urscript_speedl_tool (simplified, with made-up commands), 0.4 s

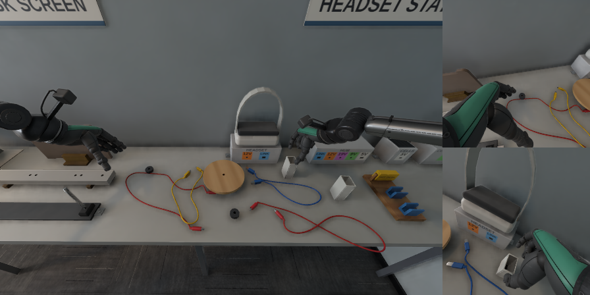R 259 404 430, -20 98 -1, 2 1 100, 42, tips 15 8 124, 15 86 125, 6 44 75, -10 41 66, -21 39 60. L -319 345 355, 49 87 -12, 18 -23 -96, 96, tips 15 12 123, 21 -106 124, 4 -106 125, -13 -107 122, -28 -104 102. Base. Head 0 35. Camera 522, 0 66 75, 100 0 0

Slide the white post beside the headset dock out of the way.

right: speedl(in_tool([-0.006, 0.005, 0.004, -0.01, -0.01, -0.01]), a=5)
right: rq_move(144)
right: set_thumb([0.000, 0.000, 0.000])
right: set_index([0.000, 0.000, 0.000])
right: set_middle([0.000, 0.000, 0.000])
right: set_ring([0.000, 0.000, 0.000])
right: set_little([0.000, 0.000, 0.000])
left: speedl(in_tool([0.000, 0.000, 0.000, 0.00, 0.00, 0.00]), a=5)
left: rq_move(0)
left: set_thumb([0.000, 0.000, 0.000])
left: set_index([0.000, 0.000, 0.000])
left: set_middle([0.000, 0.000, 0.000])
left: set_ring([0.000, 0.000, 0.000])
left: set_little([0.000, 0.000, 0.000])
set_base([0.000, 0.000, 0.000])
set_head([0.00, 0.00])
